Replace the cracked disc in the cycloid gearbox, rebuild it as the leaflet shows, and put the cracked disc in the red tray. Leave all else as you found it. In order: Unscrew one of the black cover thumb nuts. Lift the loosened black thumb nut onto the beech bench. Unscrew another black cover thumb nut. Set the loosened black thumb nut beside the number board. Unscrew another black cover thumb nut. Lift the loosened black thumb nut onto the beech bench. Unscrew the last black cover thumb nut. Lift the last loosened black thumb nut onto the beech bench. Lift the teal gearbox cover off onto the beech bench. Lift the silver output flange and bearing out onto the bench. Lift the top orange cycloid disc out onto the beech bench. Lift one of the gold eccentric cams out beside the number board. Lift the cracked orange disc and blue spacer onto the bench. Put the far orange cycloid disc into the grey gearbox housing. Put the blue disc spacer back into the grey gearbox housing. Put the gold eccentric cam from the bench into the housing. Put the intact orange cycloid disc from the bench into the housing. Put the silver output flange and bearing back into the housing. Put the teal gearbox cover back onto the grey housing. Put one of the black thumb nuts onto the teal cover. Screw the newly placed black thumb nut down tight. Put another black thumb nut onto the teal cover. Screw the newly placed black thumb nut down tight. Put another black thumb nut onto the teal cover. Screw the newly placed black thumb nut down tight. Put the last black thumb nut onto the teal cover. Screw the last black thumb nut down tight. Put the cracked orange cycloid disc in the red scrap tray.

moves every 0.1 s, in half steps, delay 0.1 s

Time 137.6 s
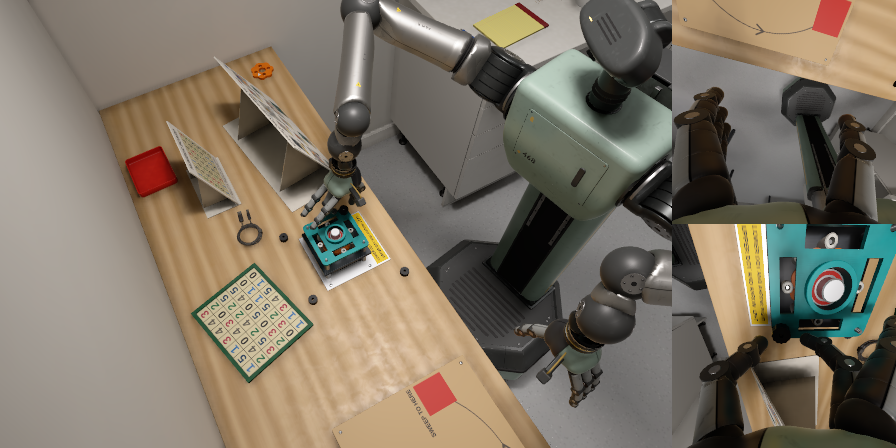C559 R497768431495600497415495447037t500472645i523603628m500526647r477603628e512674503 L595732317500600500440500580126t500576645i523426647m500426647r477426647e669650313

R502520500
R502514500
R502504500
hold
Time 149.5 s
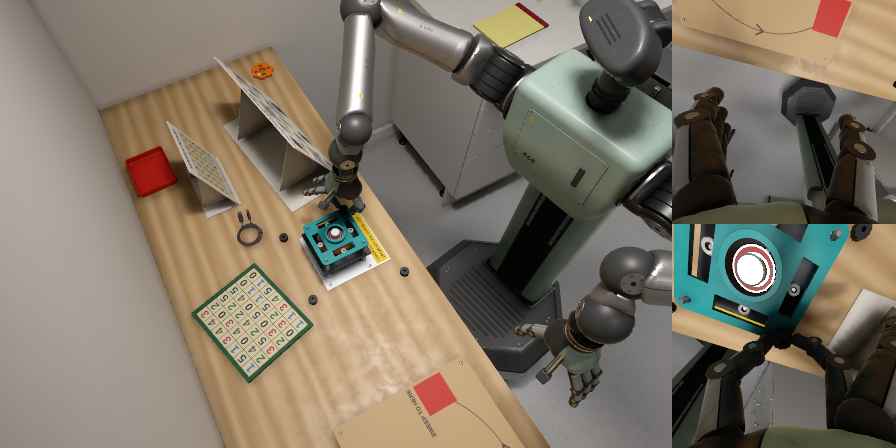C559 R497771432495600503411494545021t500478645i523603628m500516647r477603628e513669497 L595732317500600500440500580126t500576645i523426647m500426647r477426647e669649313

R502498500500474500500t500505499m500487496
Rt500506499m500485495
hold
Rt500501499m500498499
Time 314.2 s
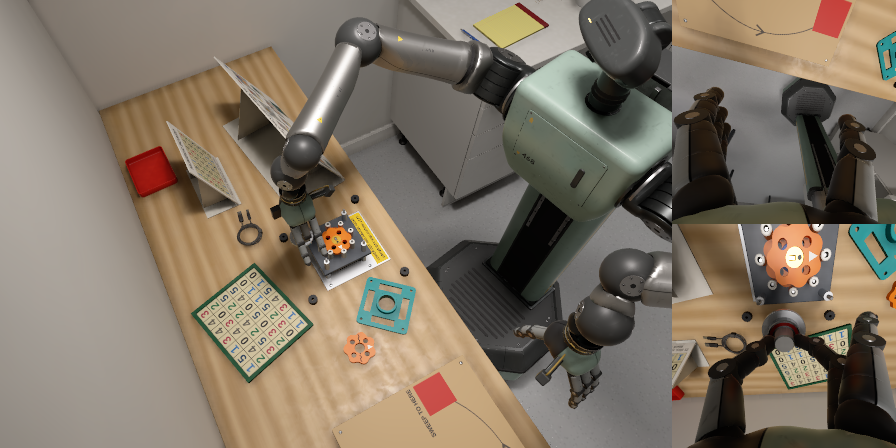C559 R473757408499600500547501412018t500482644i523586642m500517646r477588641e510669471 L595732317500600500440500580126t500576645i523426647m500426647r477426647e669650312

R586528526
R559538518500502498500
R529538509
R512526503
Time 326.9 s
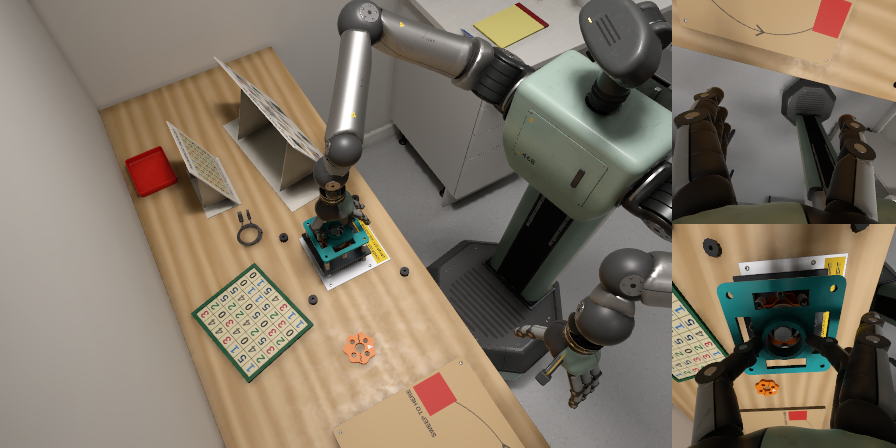C559 R492766413499600501589500546047t500467644i523589640m500532646r477580645e511666480 L595732317500600500440500580126t500576645i523426647m500426647r477426647e669650312

R500504502
R498508502500498500500
R498510502
R500510502
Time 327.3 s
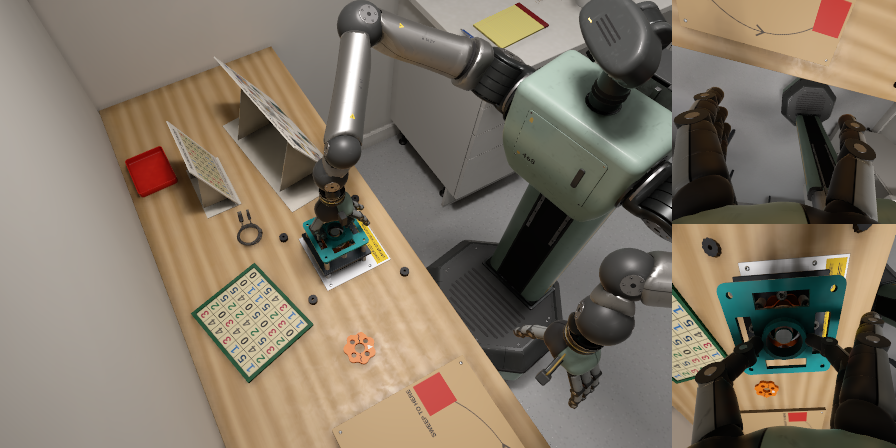C559 R491767413500600501588500547047t500467644i523589640m500532646r477580645e511667479 L595732317500600500440500580126t500576645i523426647m500426647r477426647e669650312

hold
hold
hold
R502504500
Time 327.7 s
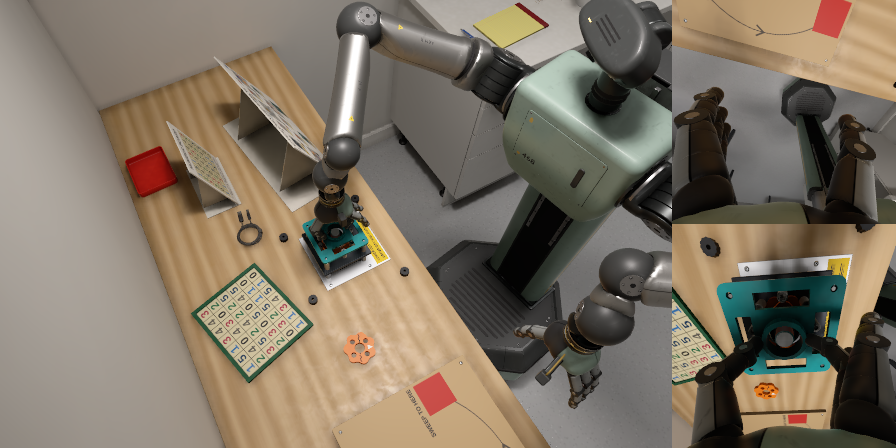C559 R491769414499600501588500547047t500467644i523589640m500532646r477580645e510668479 L595732317500600500440500580126t500576645i523426647m500426647r477426647e669650312

R502510500
R502512502
R502510502
R502506502
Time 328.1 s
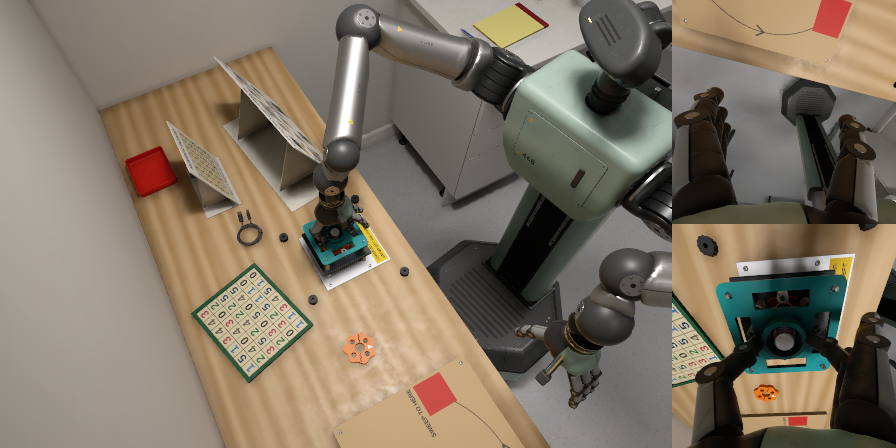C559 R491771414499600501588500547047t500467644i523589640m500532646r477580645e510669479 L595732317500600500440500580126t500576645i523426647m500426647r477426647e669650312

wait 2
Rt500511498m500482496
Rt500501500m500499500
Rt500499500m500501500
hold
Rt500499500
Rm500501500
Rt500495500m500504500r500501499
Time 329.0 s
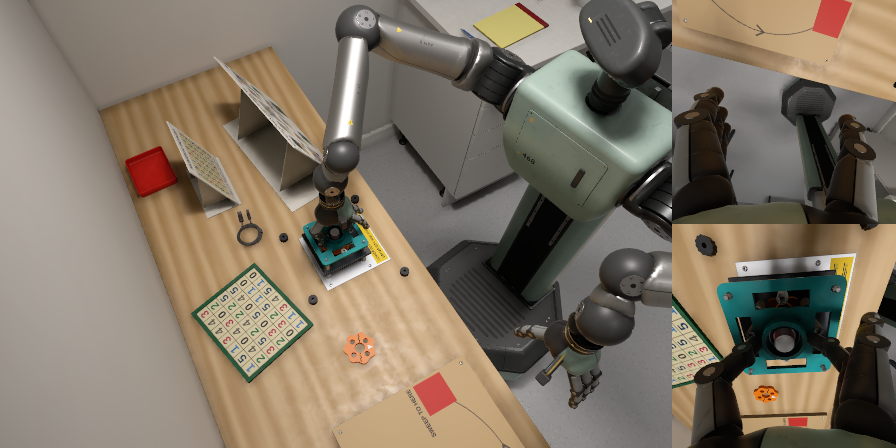C559 R491772414499600501588500547052t500465645i523589640m500534646r477580645e510669479 L595732317500600500440500580126t500576645i523426647m500426647r477426647e669650312

Rt500494500i500507495m500505500r500512493
Ri500509493m500504500r500516490
Rt500498500i500507495m500502500r500516490
Ri500504497r500512491
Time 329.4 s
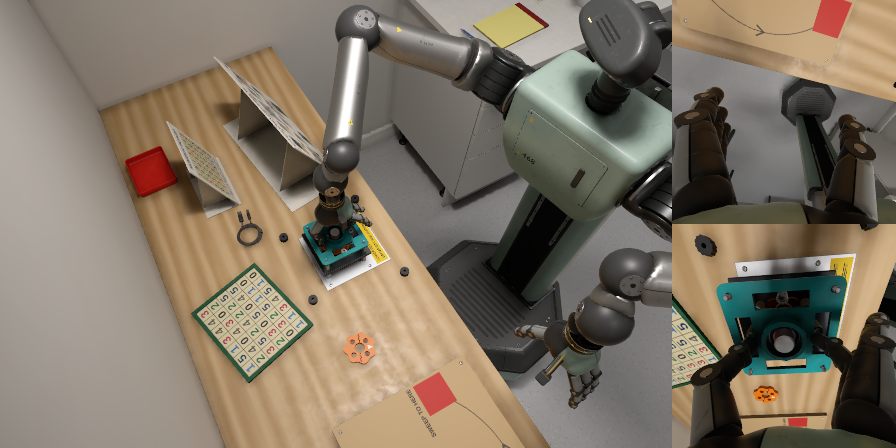C559 R491772414499600501588500547061t500460645i523594637m500539646r477591638e510669479 L595732317500600500440500580126t500576645i523426647m500426647r477426647e669650312

Ri500504497r500508493
R502490500i500504496r500505495
R502472502i500504496
R503460506500502500500i500504497r500502498
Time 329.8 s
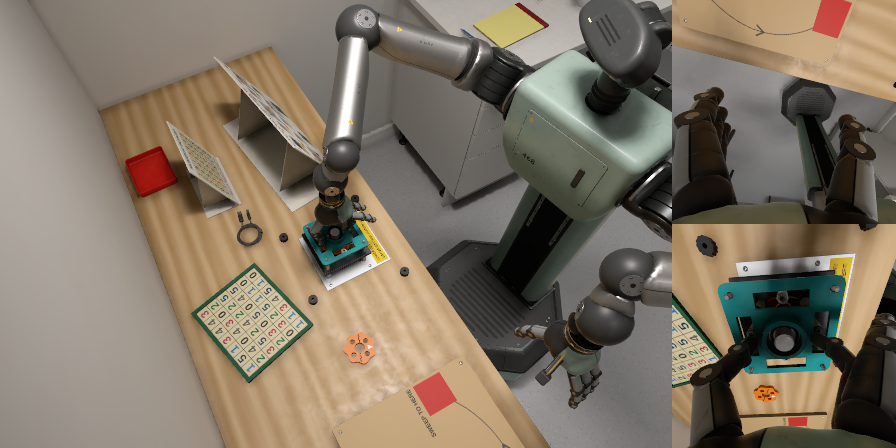C559 R491770414499600501588500547061t500460645i523597634m500539646r477601630e510669479 L595732317500600500440500580126t500576645i523426647m500426647r477426647e669650312

R508458517500506498500i500508493r500501500
R513468537500512498500
R520484562500516498500i500504496
R527502581500518496500i500501499
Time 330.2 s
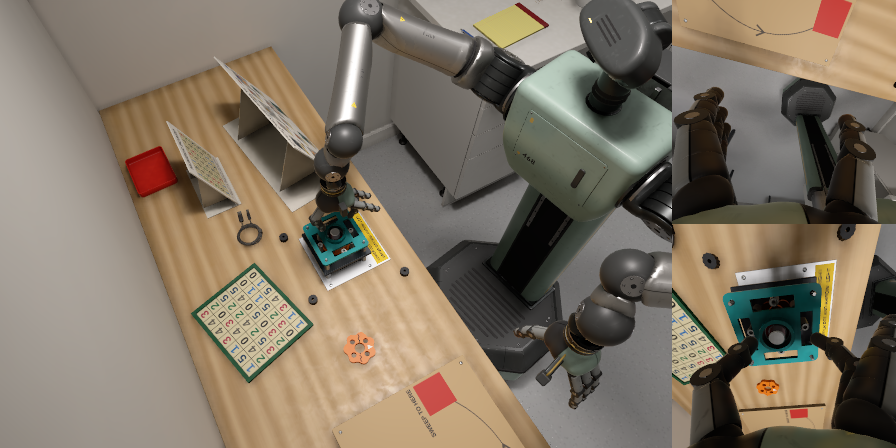C559 R493763419500600501591499541061t500460645i523603629m500539646r477603629e511666484 L595732316500600500440500580126t500576645i523426647m500426647r477426647e669650312

R530518589500520496500
R530532589502522496500i500503497
R530540587502522496500i500503497r500500499
R529546581502516496500
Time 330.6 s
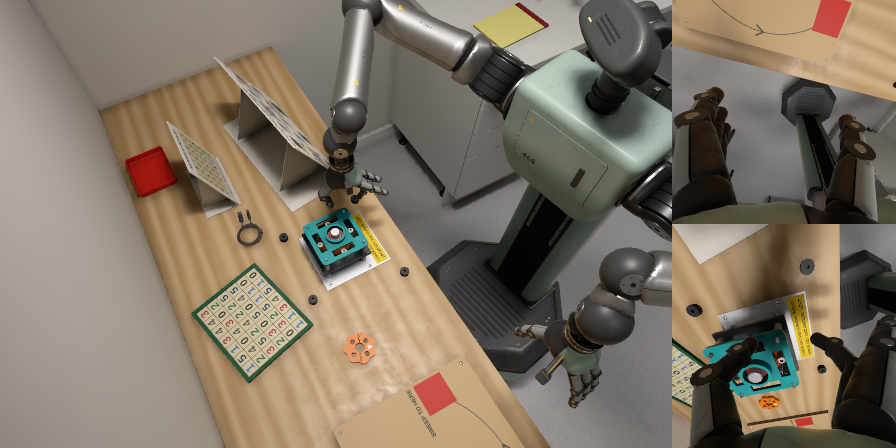C559 R500768437503600501596496527061t500460645i523601631m500539646r477602630e513672503 L595732317500600500440500580126t500576645i523426647m500426647r477426647e669650312

R527554579r500501499
R524560567r500504496
R521568554500500500500r500504496
R515564536e505546529
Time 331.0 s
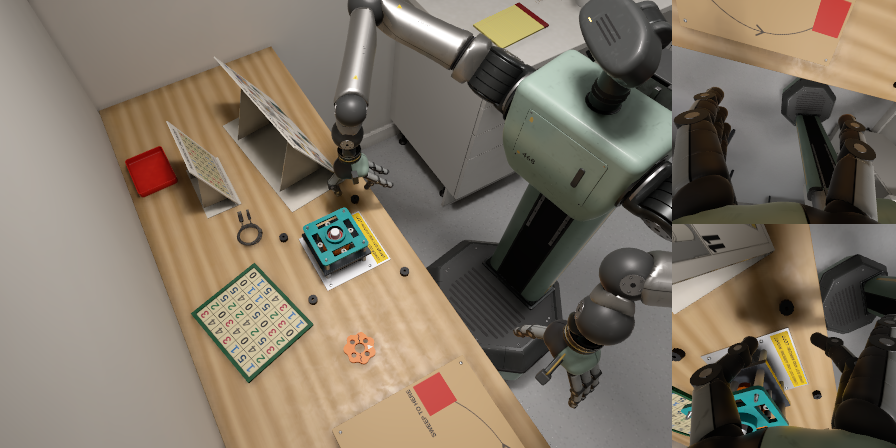C559 R505780453505600502597495522061t500460645i523601631m500539646r477600631e517683518 L595732317500600500440500580126t500576645i523426647m500426647r477426647e669650312

R508552519r500504497e499540512
R503530506e496524500
R502512500r500503497
Rr500501499
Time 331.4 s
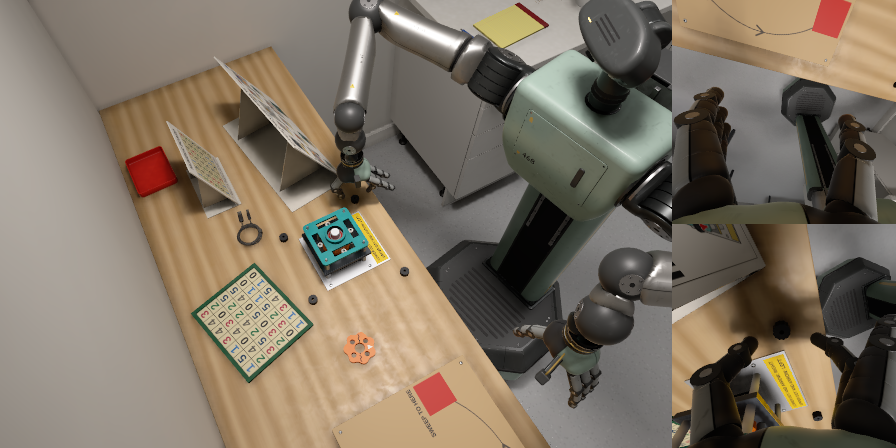C559 R506790457505600502597495522061t500460645i523601631m500539646r477603629e517691521 L594732317500600500440500580126t500576645i523426647m500426647r477426647e669650312

hold
hold
R502508500t500503500i500502498m500497500
R504520502t500507500m500493500
R504526502t500510500m500490500
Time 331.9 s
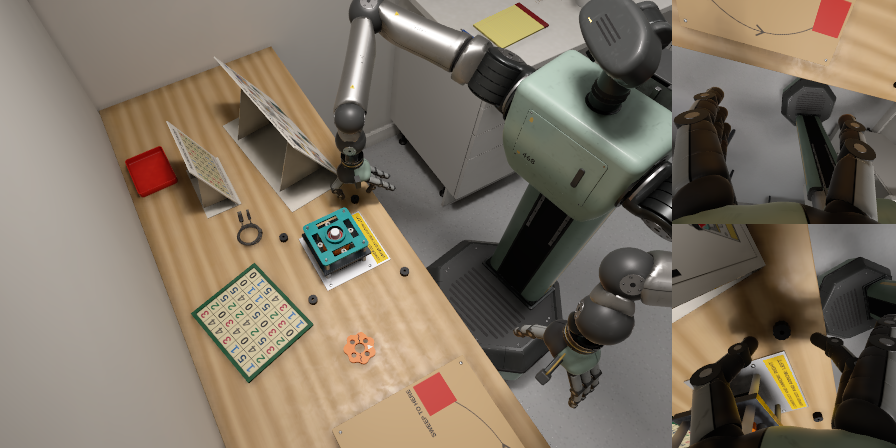C559 R506791457505600502597495522061t500460645i523601631m500539646r477603629e517691521 L595732317500600500440500580126t500576645i523426647m500426647r477426647e669650312

R502524502t500501500m500499500
R502514500t500505500i500501499m500493499r500498502
Rt500501500i500503497m500499500r500499500
Rt500505500i500503497m500495500
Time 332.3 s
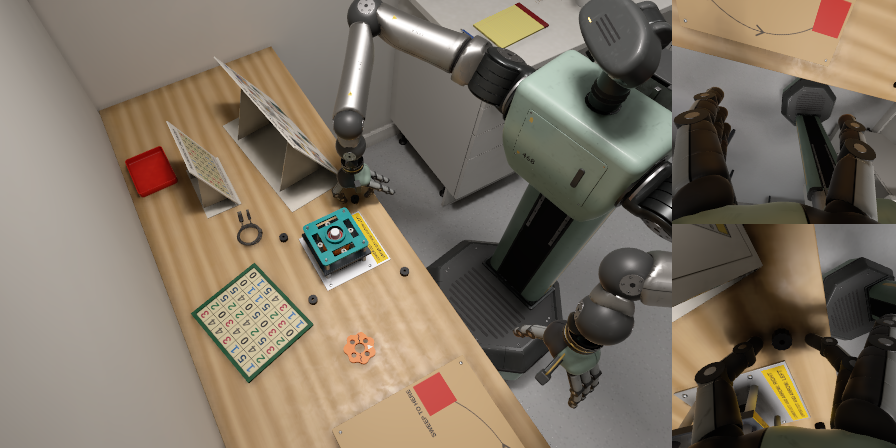C559 R506796457505600502597495522049t500466645i523600632m500532646r477603629e516693520 L594732317500600500440500580126t500576645i523426647m500426647r477426647e669650312

Rt500505500m500496500r500501499
Rm500496500
Rt500505499i500502498m500493499r500500501
Rt500501500i500503497m500499500r500500501
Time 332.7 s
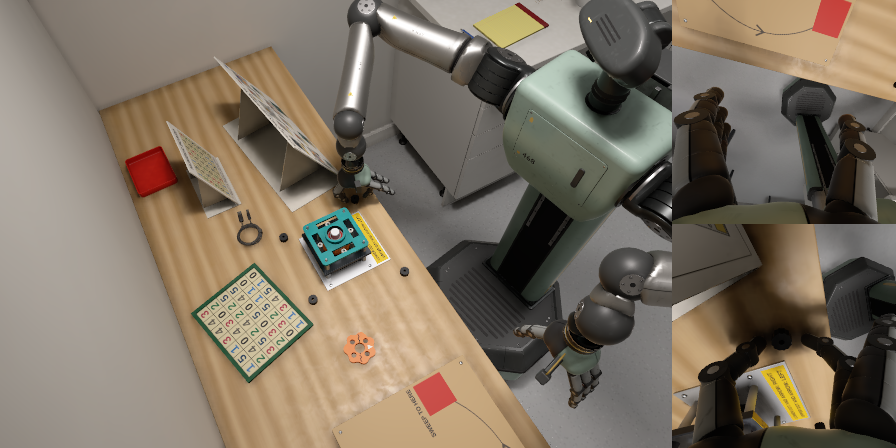C559 R506796457505600502597495522039t500470645i523599632m500527646r477603628e516693520 L595732317500600500440500580126t500576645i523426647m500426647r477426647e669650312

Rt500503500m500497500r500499501
Rt500500501m500502501
hold
Rt500506500i500503498m500497501r500503498
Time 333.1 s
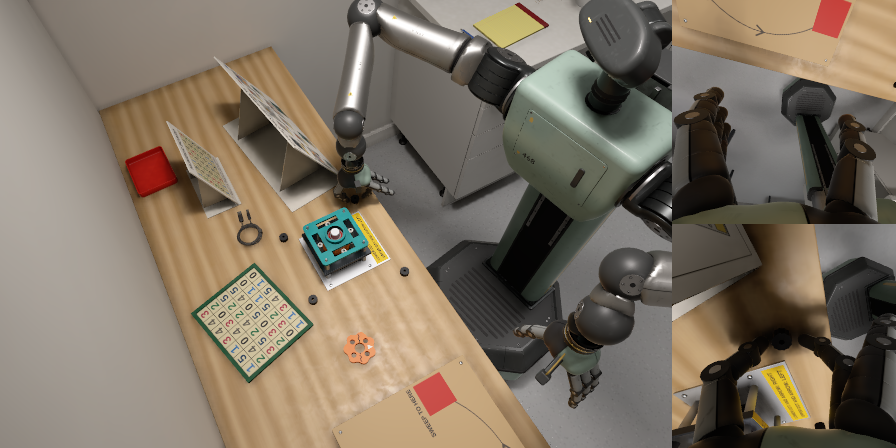C559 R506796457505600502597495522034t500473645i523599633m500525646r477601631e516693520 L595732317500600500440500580126t500576645i523426647m500426647r477426647e669650312

Rm500497501r500503498
hold
Ri500503498m500496500r500502498
Ri500503497m500495500r500502498
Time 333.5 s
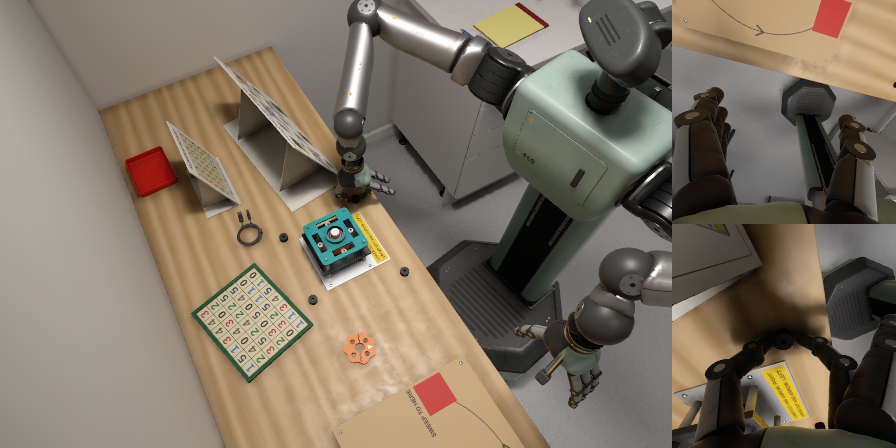C559 R506796457505600502597495522027t500478645i523601631m500522647r477603629e516693520 L594732317500600500440500580126t500576645i523426647m500426647r477426647e669650312

Rm500495500
Ri500503498m500495500
Ri500503498m500494499
Rm500494499r500502497
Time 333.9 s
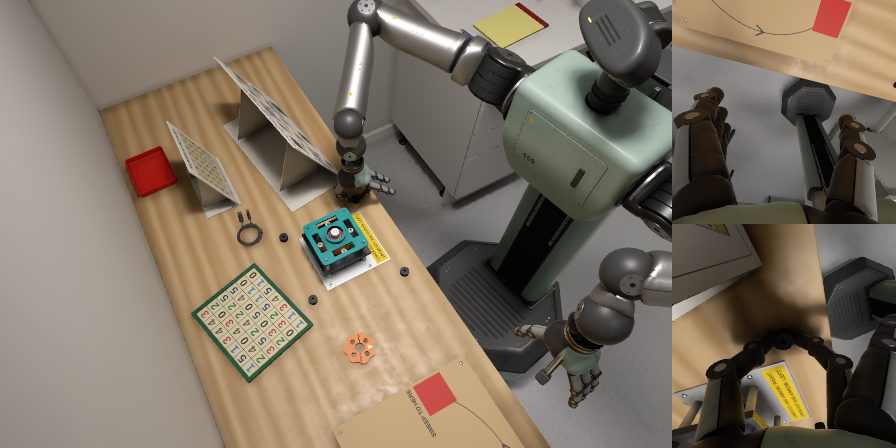C559 R506796457505600502597495522022t500478645i523602629m500518648r477604628e516693520 L595732317500600500440500580126t500576645i523426647m500426647r477426647e669650312

Rt500502500m500493498
Ri500502498m500492497
Rt500504500r500503497
Rt500505499m500492497r500503497
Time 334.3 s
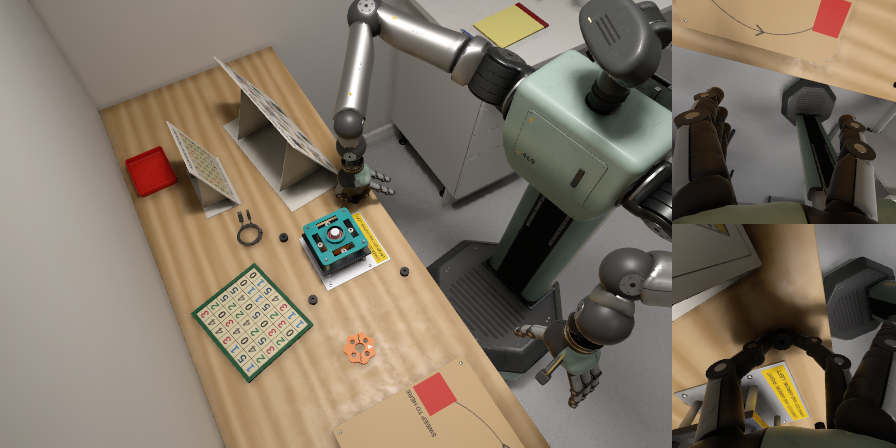C559 R506796457505600502597495522021t500477645i523604628m500516647r477603629e516693520 L595732317500600500440500580126t500576645i523426647m500426647r477426647e669650312

R502496500t500506499
R502486500
R502472500
R500452498
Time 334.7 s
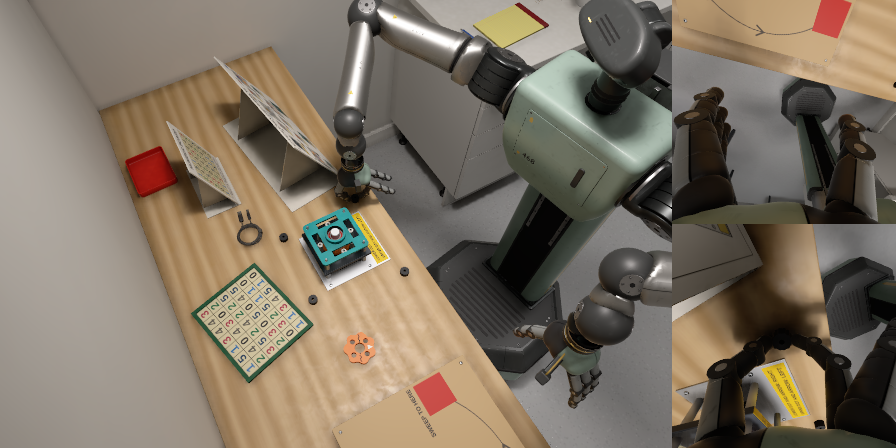C559 R506794457505600502597495522020t500478646i523606626m500515647r477603628e516692521 L594732317500600500440500580126t500576645i523426647m500426647r477426647e669650312

R499432492
R496414482
R493404471500496500500
R491416471500478502500
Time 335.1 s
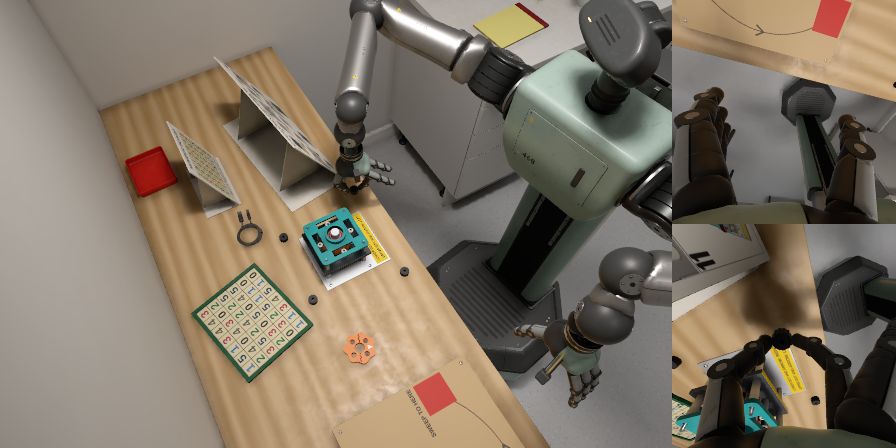C559 R505779454505600501597495522020t500478646i523606626m500516647r477603628e518689522 L595732317500600500440500580126t500576645i523426647m500426647r477426647e669650312

R493434471500454502500e493454471
R494450475500430502500e495450469
R494458477498414502500e498458476
R494462479498406502500
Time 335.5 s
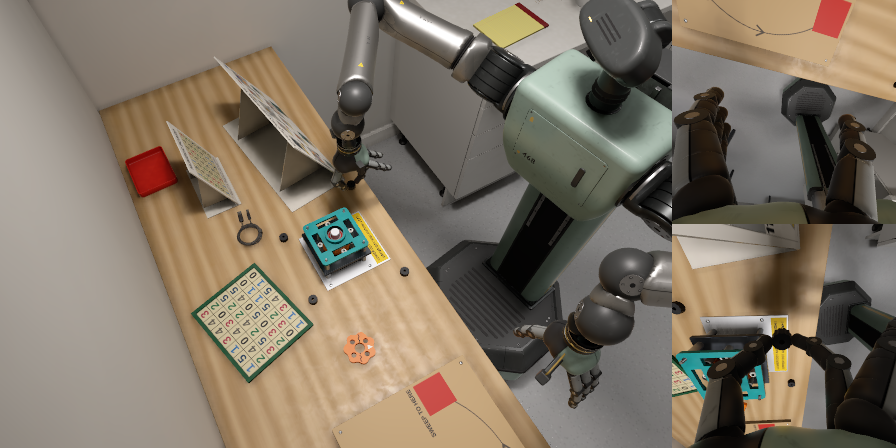C559 R503765448502600502581497559020t500478646i523606626m500516647r477603628e517680517 L594732317500600500440500580126t500576645i523426647m500426647r477426647e669649312

R494464477500406502500e500460476
R494464475500406502500e503452468
R492464473500406502500e503458470
R493466471500406502500e501466468
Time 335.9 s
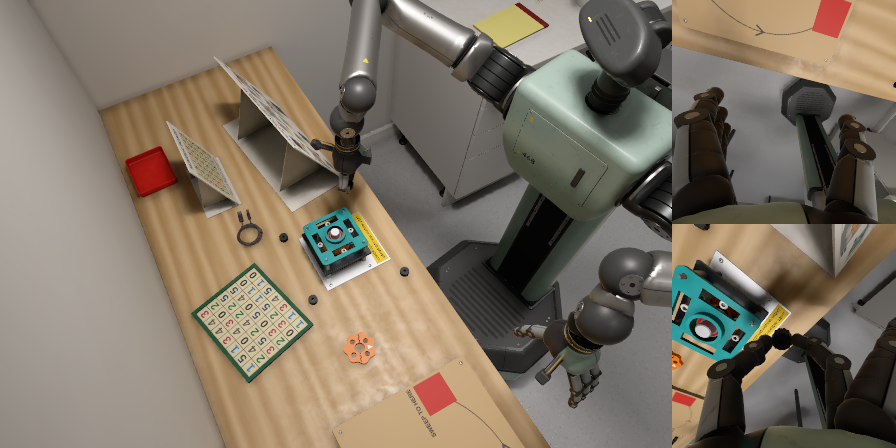C559 R501758443500600502523498597020t500478646i523606626m500516647r477603628e517671511 L594732317500600500440500580126t500576645i523426647m500426647r477426647e669650312

R491470469502406502500e499470466
R489478467502408502500e498474462
R489488465502406502500e496476459
R493510469502406502500e493486463
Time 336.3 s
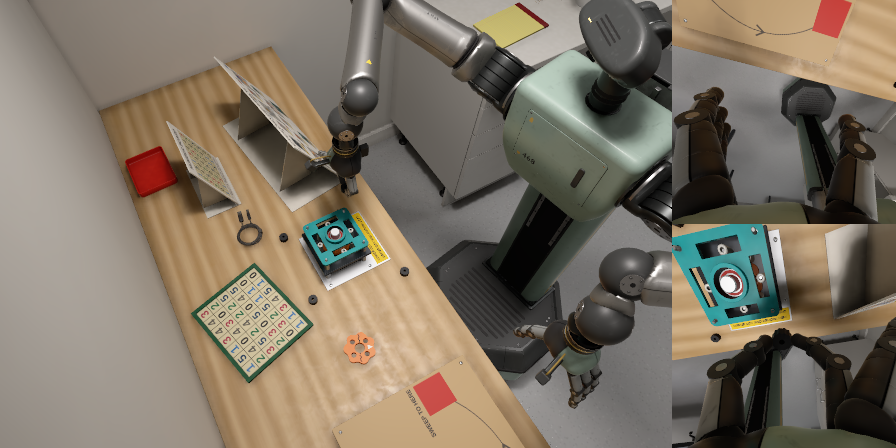C559 R499752436497600503455496589020t500478646i523606626m500516647r477603628e517665504 L595732317500600500440500580126t500576645i523426647m500426647r477426647e669650312

R494528479502408502500
R499536490504420500500
R500532496502440500500
R502518500500466502500
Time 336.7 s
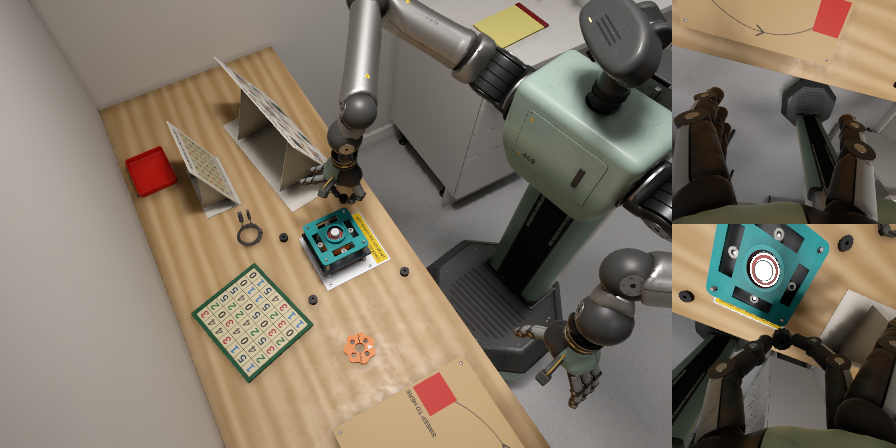C559 R497758431495600503411494546020t500478646i523606626m500516647r477603628e516663498 L595732317500600500440500580126t500576645i523426647m500426647r477426647e669650312

R502506502
hold
hold
R500512502
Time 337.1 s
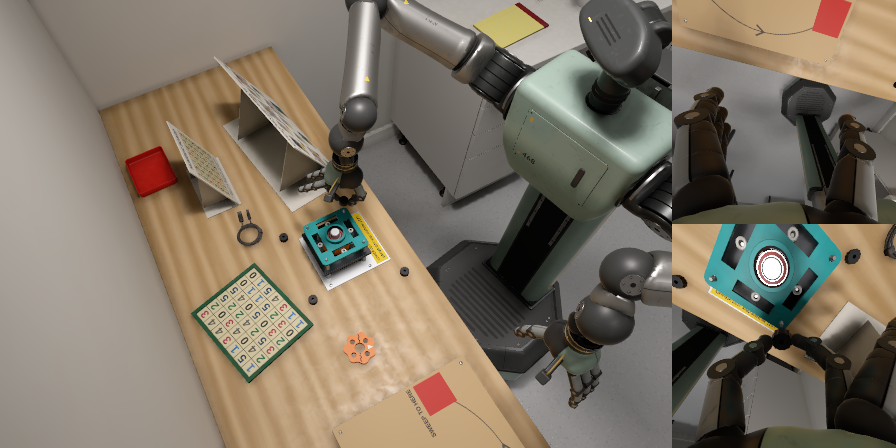C559 R497760431494600502407494537020t500478646i523606626m500516647r477603628e515664498 L595732317500600500440500580126t500576645i523426647m500426647r477426647e669650312

R500528504
R500536504
R502536502
R502528500500500500500
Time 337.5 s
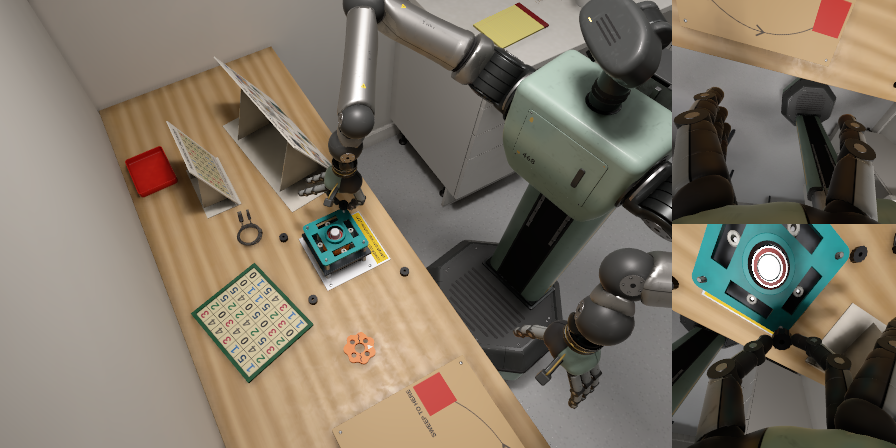C559 R497766432494600502407494537020t500478646i523606626m500516647r477603628e514667498 L595732317500600500440500580126t500576645i523426647m500426647r477426647e669650312

R502518500
R502508500
hold
hold
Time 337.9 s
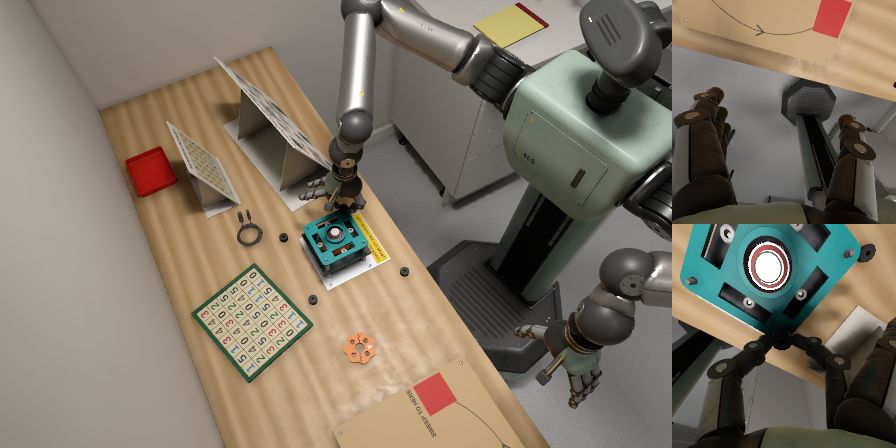C559 R497770432494600503407494537020t500478646i523606626m500515647r477603628e513669497 L595732317500600500440500580126t500576645i523426647m500426647r477426647e669650312

hold
R502502502
R502504502500508500500
R502502502500546500500
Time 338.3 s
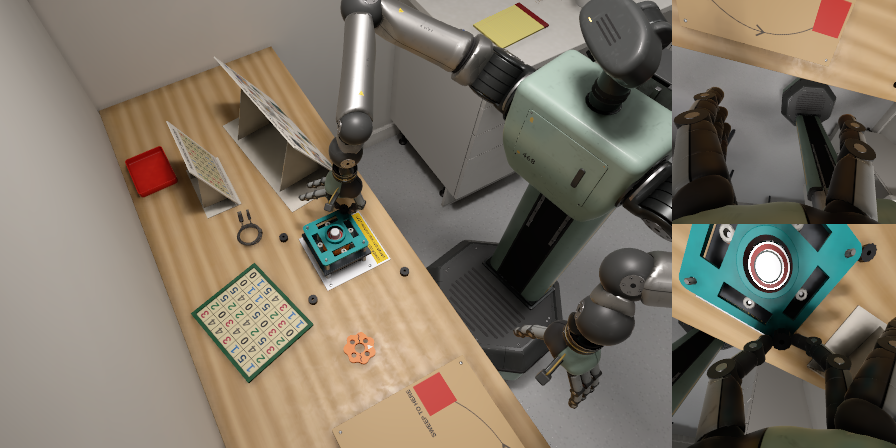C559 R497770432494600502408494538020t500478646i523606626m500516647r477603628e513669497 L595732317500600500440500580126t500576645i523426647m500426647r477426647e669650312

R502500502500590500500
R502502502500610500500
R502500504500614500500
R502500504500614500500e495510491
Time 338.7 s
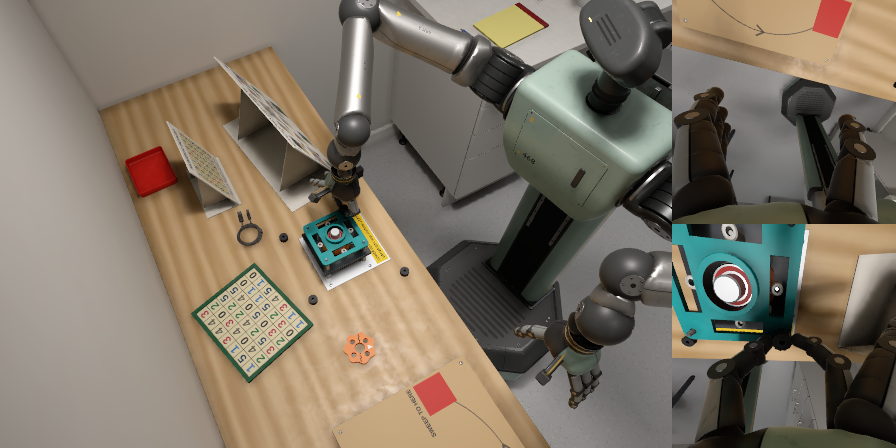C559 R497770432497600505450494586020t500478646i523606626m500516647r477603628e511671496 L595732317500600500440500580126t500576645i523426647m500426647r477426647e669650312

R502500502500614500500t500501499m500496499
R502500502500614500500t500502498m500494499
R502500502500616500500t500502497m500494499e496512500
R502500502500614500500t500504497
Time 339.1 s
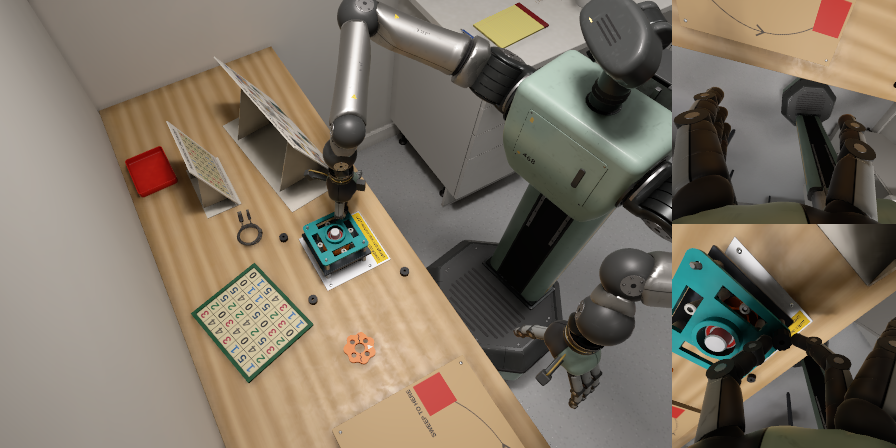C559 R498770432502600505533494594021t500477645i523606626m500515647r477603628e510674496 L595732317500600500440500580126t500576645i523426647m500426647r477426647e669650312

R502500500500614502500t500505498m500493498
R502500500500616500500t500507498m500492497
R502498500500616500500e499510508
R502500500500616500500
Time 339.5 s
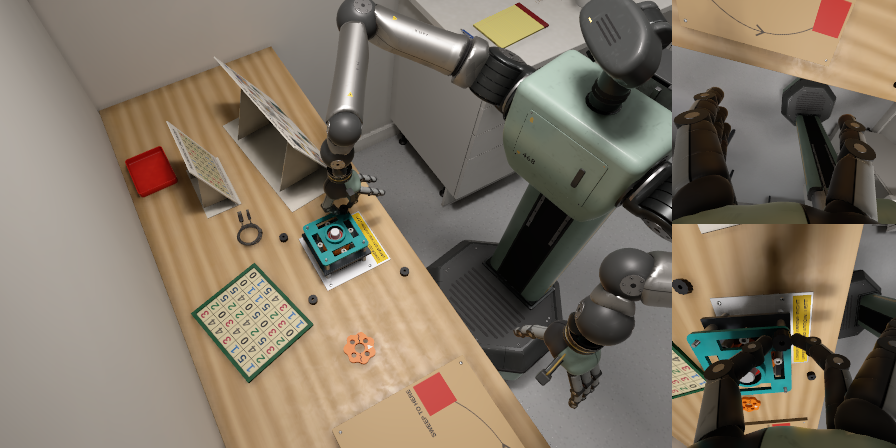C559 R498771432505600503592495538020t500478644i523606626m500515647r477603628e510678498 L595732317500600500440500580126t500576645i523426647m500426647r477426647e669650312

R502500500500614500500
R502498500500614500500
R502498500500614502500e501510512
R500500500500614502500e503496508
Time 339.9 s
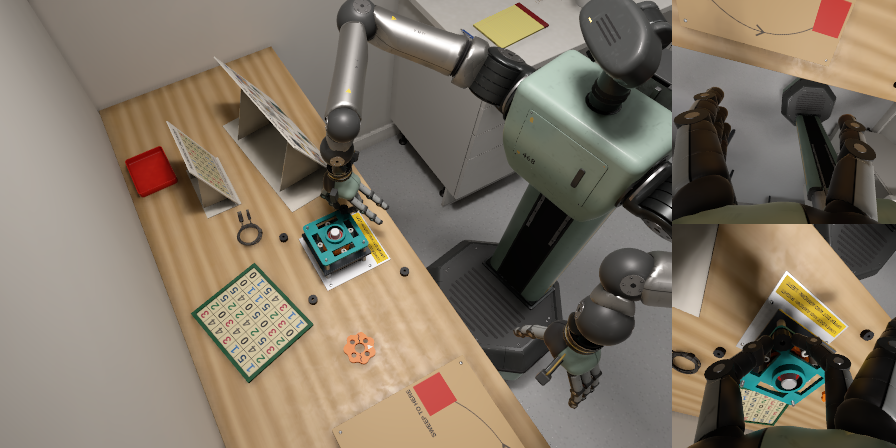C559 R498771432504600499589496455020t500478644i523606626m500516647r477603628e510681502 L595732317500600500440500580126t500576645i523426647m500426647r477426647e669650312

R500500500500616500500e504490504
R500498500498614500500t500500502m500496499
R500498500498614500500m500493498e500508502
R500500502500614500500t500502502m500492497
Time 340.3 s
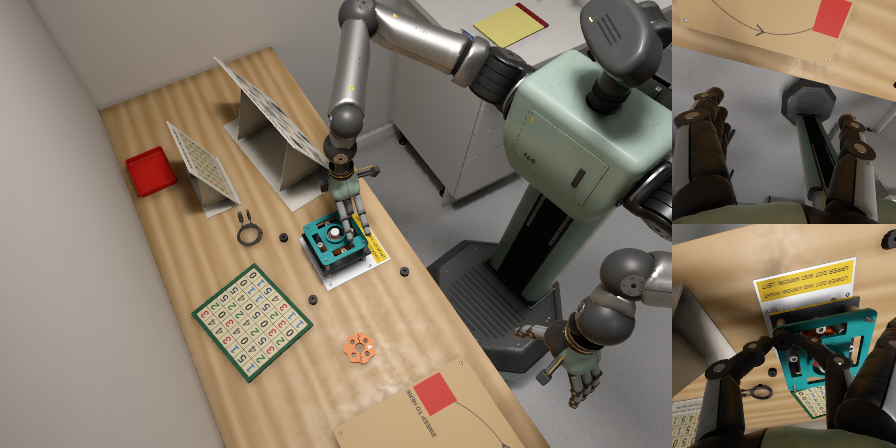C559 R498771431501600495525495403021t500478645i523606626m500516647r477603628e511680504 L595732317500600500440500580126t500576645i523426647m500426647r477426647e669650312

R500500502500614500500e498504496
R500500502500616500500t500504500e501488494
R500500502500614500500t500505499e499484488
R500500502500614500500
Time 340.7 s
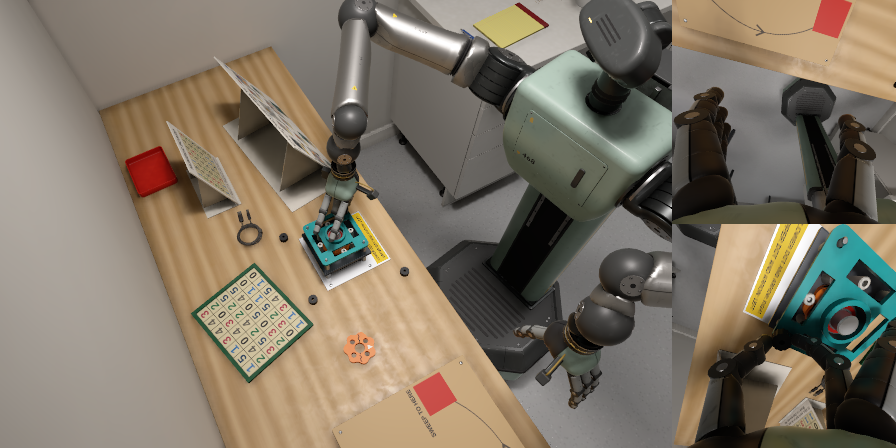C559 R497771431497600497443495418020t500478647i523606626m500516647r477603628e511680504 L595732317500600500440500580126t500576645i523426647m500426647r477426647e669650312

R500500504500608502500
R500500504500566502500e499498494
hold
R502500502500504500500t500501498m500497499
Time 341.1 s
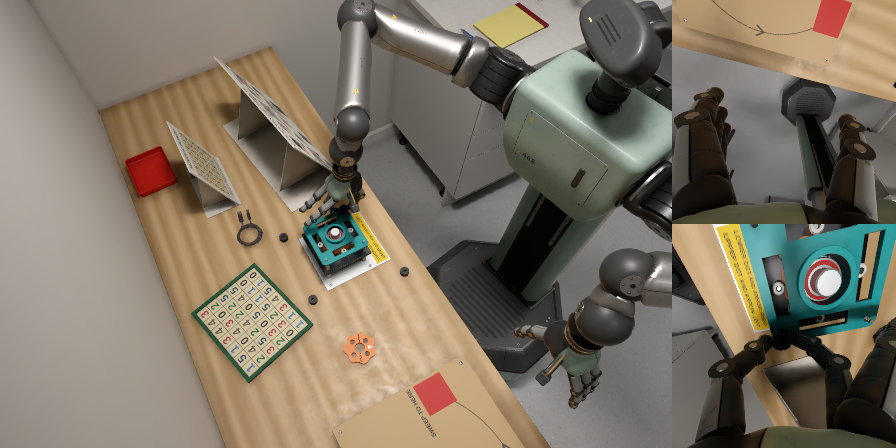C559 R497771431494600499406494466020t500478646i523606626m500515647r477604628e510680502 L595732317500600500440500580126t500576645i523426647m500426647r477426647e669650312

Rm500495499
R500500502t500500498m500494499
Rm500495499r500502498
Rt500501500m500499500r500501499
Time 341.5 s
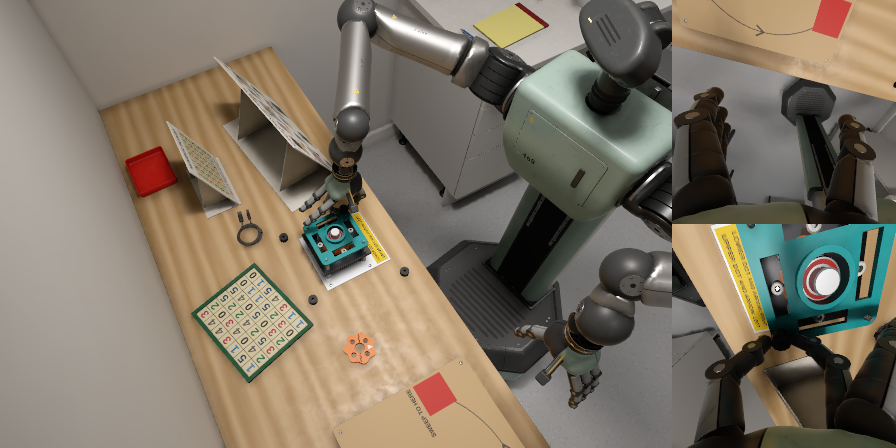C559 R497771431494600499406495467021t500476645i523606626m500515647r477604628e510679501 L595732317500600500440500580126t500576645i523426647m500426647r477426647e669650312

R502498502500492500500t500501501m500501500r500501500
R504496502500450500500t500500501m500502500
R502494502500406500500m500502500
R502494500500386500500t500499500m500502499r500501500e503494506
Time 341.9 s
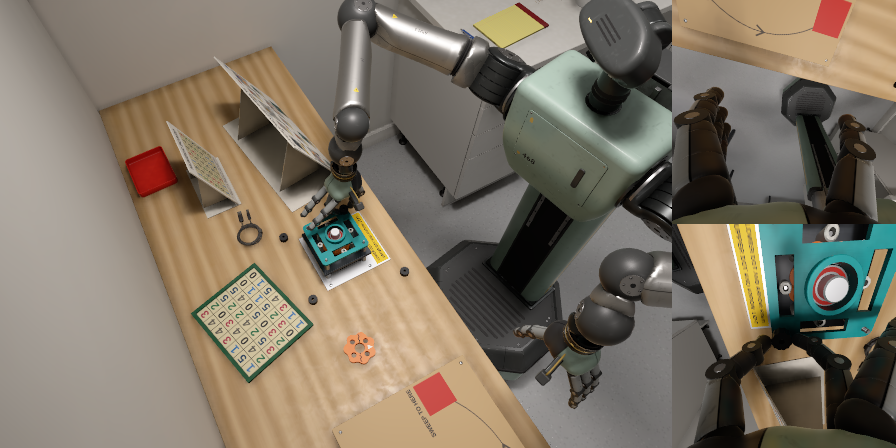C559 R497771431495600498417495444024t500476646i523606626m500517648r477603628e511680502 L595732317500600500440500580126t500576645i523426647m500426647r477426647e669650312

R504494498500382500500t500497500m500503499
R504494498500380500500t500494499i500499501m500508499r500499502e502490498
R504496500500380500500i500498502m500508500r500498502
R504498500500380500500t500497499i500497503
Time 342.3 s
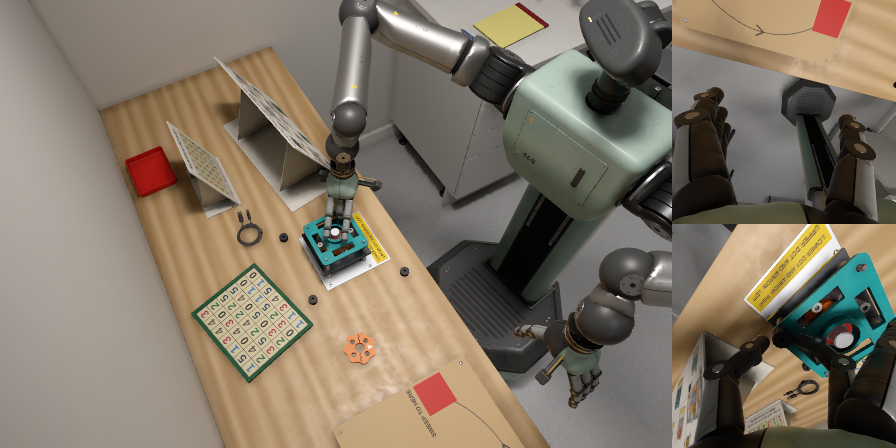C559 R497770431499600496491496401031t500473646i523606626m500522647r477603629e511678504 L595732317500600500440500580126t500576645i523426647m500426647r477426647e669650312

R504500502500380500500t500500499e499490484
R504498502502380500500t500501500m500501500
R502496500500380500500i500499501e500482480
R504498502500382500500t500501500
